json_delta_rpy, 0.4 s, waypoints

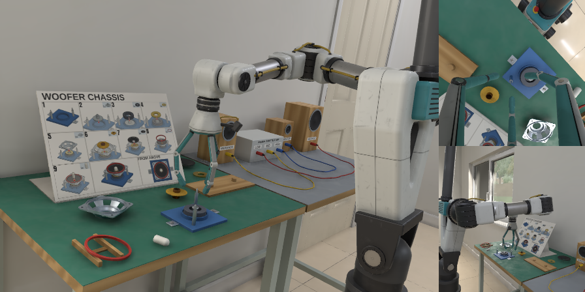R 485 55 75, 0 0 -100, -18 98 0, 68, tips 0 -41 200, 35 20 200, -35 20 200. Base. Camera -217 824 435, 63 -74 -23, -74 -66 12

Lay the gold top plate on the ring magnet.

{"arm": {"position": {"x": 115.8, "y": -131.5, "z": 2.4}, "rotation": {"roll": -0.1, "pitch": 0.0, "yaw": -0.1}, "index": {"index_x": 0.3, "index_y": 0.4, "index_z": 0.3}, "middle": {"middle_x": 0.0, "middle_y": 0.3, "middle_z": 0.5}}}
